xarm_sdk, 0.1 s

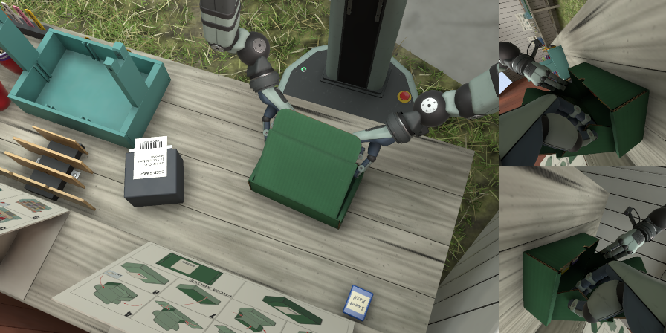R 474 -64 98, 83 -4 -56, 0 100 -7, 6, tips 12 27 104, 18 44 106, 5 48 102, -9 37 47. L 487 117 100, 84 -8 -54, 12 99 4, 0, tips 13 -30 105, 20 -42 105, 5 -41 101, -8 -36 47. Base. Camera 880 149 1111, -30 -22 -93, -36 93 -10
right.set_servo_cartesian([473.6, -64.5, 97.6, -172.7, 55.6, -174.0])
right.set_gripper_position(65)
right.move_thumb(11.7, 27.2, 103.8)
right.move_index(18.1, 44.0, 105.6)
right.move_middle(4.7, 47.8, 102.0)
right.move_ring(-8.5, 36.6, 47.0)
left.set_servo_cartesian([486.6, 117.1, 100.3, 176.0, 57.5, 169.8])
left.set_gripper_position(0)
left.move_thumb(13.1, -30.4, 104.6)
left.move_index(19.9, -41.7, 104.6)
left.move_middle(4.7, -40.7, 101.3)
left.move_ring(-8.3, -35.7, 47.2)
base.move(0.0, 0.0, 0.0)

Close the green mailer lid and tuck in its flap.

right.set_servo_cartesian([455.7, -64.1, 113.0, -172.3, 55.2, -173.8])
right.set_gripper_position(235)
right.move_thumb(12.6, 18.2, 103.8)
right.move_index(18.1, 58.0, 105.6)
right.move_middle(4.7, 59.8, 104.0)
right.move_ring(-8.5, 34.6, 52.0)
left.set_servo_cartesian([486.5, 116.6, 99.5, 175.9, 57.3, 169.6])
left.move_thumb(11.5, -45.1, 99.0)
left.move_index(17.7, -34.7, 101.1)
left.move_middle(4.6, -38.8, 100.4)
left.move_ring(-8.3, -35.3, 47.2)
base.move(-0.1, 0.0, 0.0)
